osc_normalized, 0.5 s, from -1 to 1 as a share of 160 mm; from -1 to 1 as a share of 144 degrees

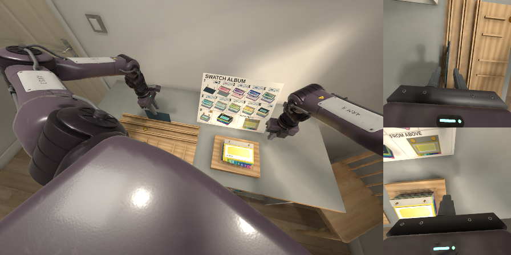R 596 -58 153, 1 0 -100, 45 -89 1, 0. L 374 521 128, 10 -24 -96, -89 -45 2, 31. Base. Head 39 58. Camera 111 47 752, 41 33 -85, 62 -78 0

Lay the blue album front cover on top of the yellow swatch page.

[-0.002, -0.001, 0.002, 0.000, 0.000, 0.000, 1.00, -0.002, 0.003, -0.137, 0.000, 0.001, -0.001, 1.00, 0.000, 0.000, 0.000, 0.000, 0.000]
